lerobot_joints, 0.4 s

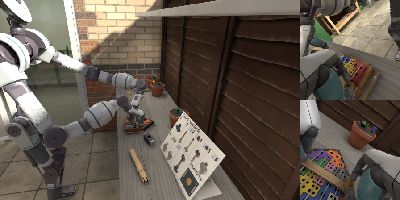R joints 31 14 -27 94 7 -74 29, 713 -91 832, 0 2 -100, 100 1 0, 8, tips 24 38 133, 26 76 135, 9 55 79. L joints 61 21 -56 57 88 -86 -94, 716 86 829, 1 0 -100, 47 88 0, 8, tips 26 -37 133, 26 -77 135, 9 -55 79. Torso joints 562. Base. Camera 569 -1225 1571, 19 89 -42, 98 -20 2
{"right_j1.pos": 30.5, "right_j2.pos": 14.4, "right_j3.pos": -27.3, "right_j4.pos": 94.5, "right_j5.pos": 7.0, "right_j6.pos": -74.3, "right_j7.pos": 28.6, "right_grip.pos": 6, "right_thumb_x.pos": 23.7, "right_thumb_y.pos": 37.9, "right_thumb_z.pos": 133.3, "right_index_x.pos": 26.5, "right_index_y.pos": 76.3, "right_index_z.pos": 135.1, "right_middle_x.pos": 8.6, "right_middle_y.pos": 55.4, "right_middle_z.pos": 79.2, "left_j1.pos": 60.8, "left_j2.pos": 20.6, "left_j3.pos": -55.5, "left_j4.pos": 56.8, "left_j5.pos": 88.0, "left_j6.pos": -86.3, "left_j7.pos": -94.1, "left_grip.pos": 7, "left_thumb_x.pos": 25.5, "left_thumb_y.pos": -37.5, "left_thumb_z.pos": 132.9, "left_index_x.pos": 26.4, "left_index_y.pos": -76.7, "left_index_z.pos": 135.5, "left_middle_x.pos": 8.7, "left_middle_y.pos": -55.4, "left_middle_z.pos": 78.9, "t1.pos": 562.0, "forward.pos": 0.0, "left.pos": 0.0, "turn_left.pos": 0.0}

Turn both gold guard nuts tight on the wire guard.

{"right_j1.pos": 30.4, "right_j2.pos": 14.5, "right_j3.pos": -27.6, "right_j4.pos": 94.5, "right_j5.pos": 7.3, "right_j6.pos": -73.7, "right_j7.pos": 26.9, "right_grip.pos": 9, "right_thumb_x.pos": 23.3, "right_thumb_y.pos": 36.4, "right_thumb_z.pos": 133.2, "right_index_x.pos": 26.4, "right_index_y.pos": 78.0, "right_index_z.pos": 134.8, "right_middle_x.pos": 8.6, "right_middle_y.pos": 55.5, "right_middle_z.pos": 80.4, "left_j1.pos": 60.7, "left_j2.pos": 20.9, "left_j3.pos": -55.4, "left_j4.pos": 57.5, "left_j5.pos": 87.8, "left_j6.pos": -85.5, "left_j7.pos": -91.9, "left_grip.pos": 9, "left_thumb_x.pos": 25.4, "left_thumb_y.pos": -35.2, "left_thumb_z.pos": 132.6, "left_index_x.pos": 26.4, "left_index_y.pos": -77.6, "left_index_z.pos": 135.4, "left_middle_x.pos": 8.7, "left_middle_y.pos": -54.2, "left_middle_z.pos": 79.1, "t1.pos": 562.0, "forward.pos": 0.1, "left.pos": 0.0, "turn_left.pos": 0.0}
